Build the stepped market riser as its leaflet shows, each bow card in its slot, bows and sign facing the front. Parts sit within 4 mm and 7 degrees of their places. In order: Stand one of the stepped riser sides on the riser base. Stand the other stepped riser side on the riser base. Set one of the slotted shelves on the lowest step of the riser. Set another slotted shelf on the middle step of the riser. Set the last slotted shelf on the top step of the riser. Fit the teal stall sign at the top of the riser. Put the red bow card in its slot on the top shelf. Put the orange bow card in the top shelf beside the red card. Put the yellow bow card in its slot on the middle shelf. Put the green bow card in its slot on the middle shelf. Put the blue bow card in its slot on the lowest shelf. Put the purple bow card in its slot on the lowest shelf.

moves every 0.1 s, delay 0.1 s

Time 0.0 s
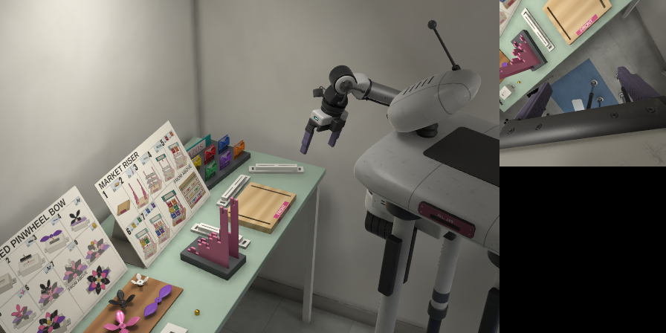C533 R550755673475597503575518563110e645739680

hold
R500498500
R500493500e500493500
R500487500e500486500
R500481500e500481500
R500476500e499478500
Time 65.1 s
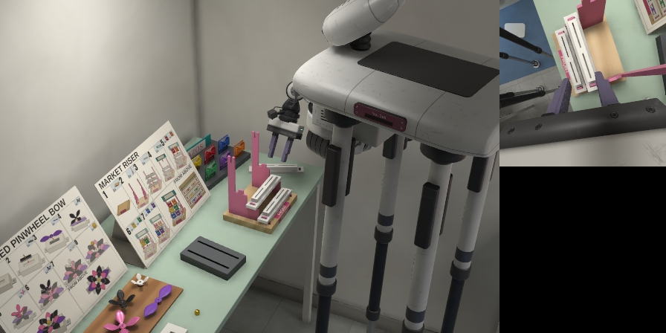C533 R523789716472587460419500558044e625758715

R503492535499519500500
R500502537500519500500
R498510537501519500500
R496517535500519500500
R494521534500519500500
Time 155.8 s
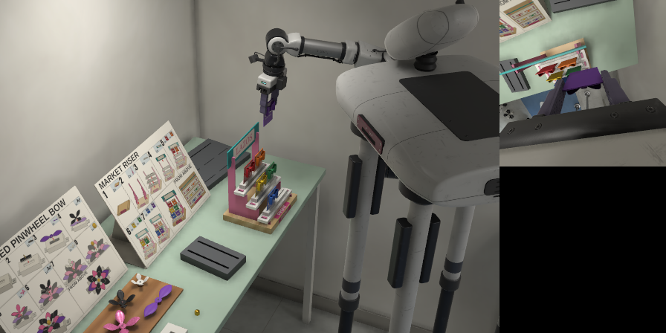C533 R517750723490599507550499587059e610708717

R522543474499499499500
R517546477499498499500
R514548480e514524503
R511550482499498500500e510528504
R508550484
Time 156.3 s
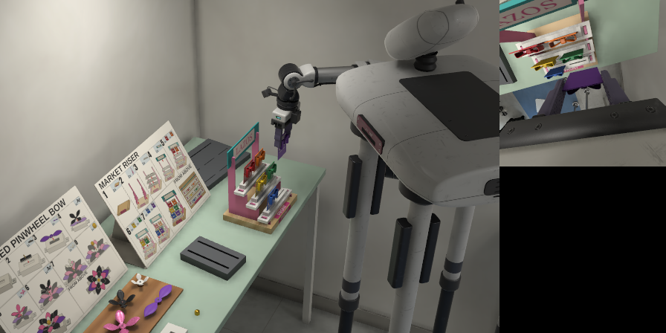C533 R527774710491599505547500588059e621718718

R503550486499499500500
R500548489
R496540494
R494529499
R496515500
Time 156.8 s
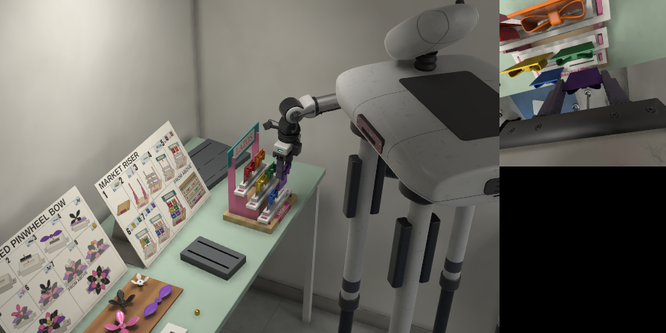C533 R527799704491600503546501589059e621731720

hold
hold
hold
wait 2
R498504501501499500500
R496508501502499501500
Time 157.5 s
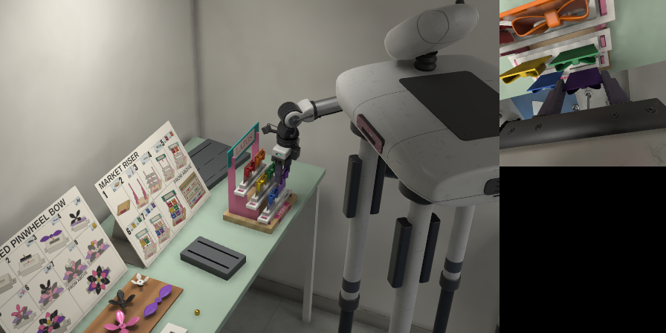C533 R527801705491600504546501589059e620732720

R496509500
R499507500
R500507500
R500507500
R500507500
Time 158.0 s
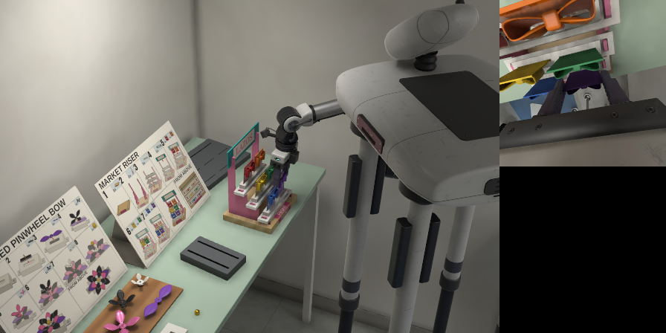C533 R525805705490599505545500589059e619734721

R499506501
R499506500
R499506500
hold
hold
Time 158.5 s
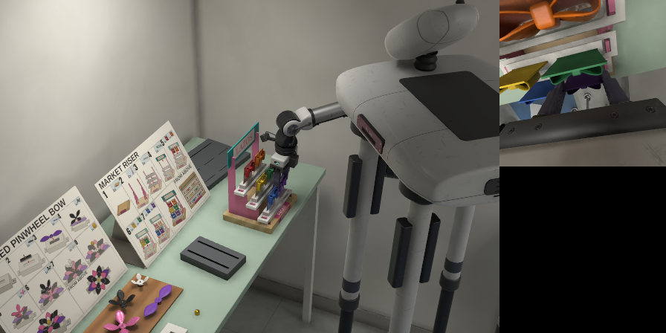C533 R525808705491599505545500589059e618736721

hold
R500501501500500501510
R500501501500500501505
hold
R499501500
hold
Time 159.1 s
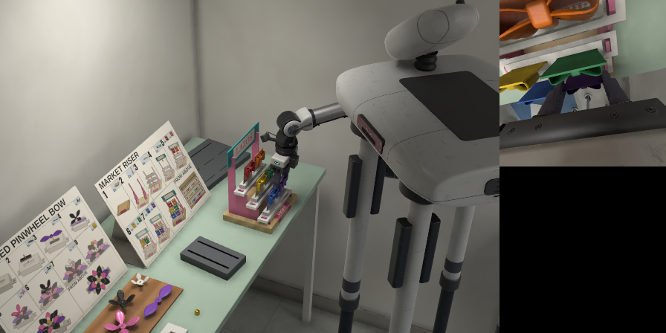C533 R525809705490599505545500589059e619736721

hold
hold
hold
R501494500
R502485499
R505475498501500500540
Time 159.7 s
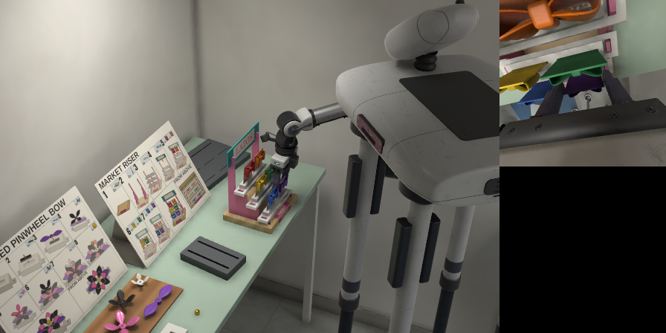C533 R525808705490599505545500589064e619736721

R508469496501500501540
R508465496502500505540
R507462498505500510540
R503460500507500514540
R499459503508500516533e530496488
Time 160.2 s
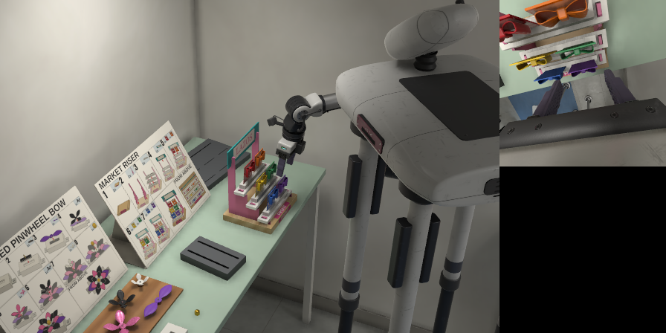C533 R529791703482598509545500589077e628728718

R496460503507500515500e527500490
R494461502507500515500
R495465500506500513500
R497471500504500509500
R498480500502500504500
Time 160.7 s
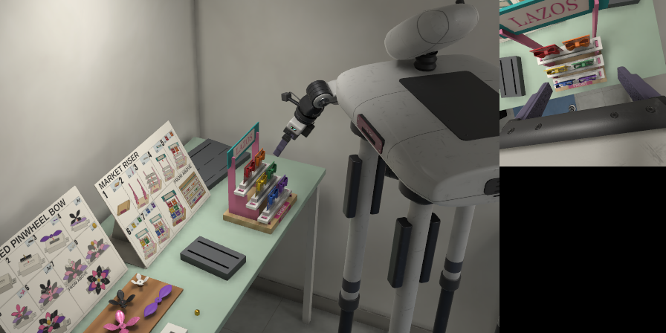C533 R527769704456587522545500589110e641726712

hold
hold
R500500501500500501500
hold
R500500500500500500500
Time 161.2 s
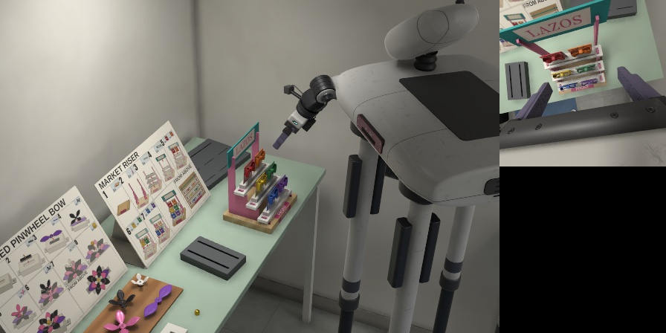C533 R527764704453585523545501589110e642725712

hold
hold
hold
hold
hold
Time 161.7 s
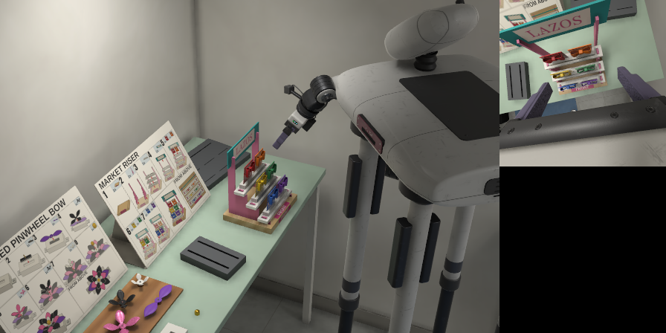C533 R527764704453585523545501589110e642725712

hold
hold
hold
hold
hold
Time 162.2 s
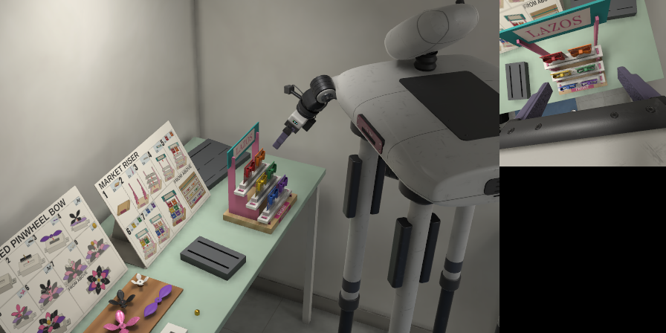C533 R527764704453585523545501589110e642725712

done
